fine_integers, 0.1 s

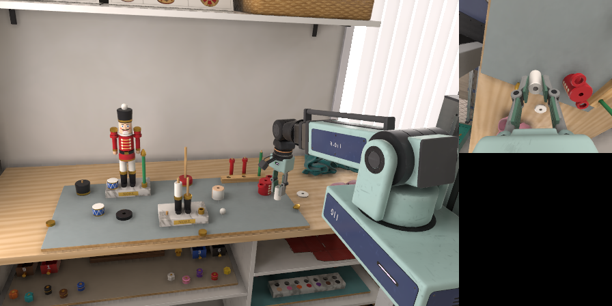R 116 -497 86, 0 0 -100, 48 -88 0, 24. Base. Camera 585 594 705, -23 -89 -38, -97 23 6
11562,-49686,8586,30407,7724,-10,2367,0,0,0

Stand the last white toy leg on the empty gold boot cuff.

18320,-49331,12486,30569,7059,-11,0,1,0,0
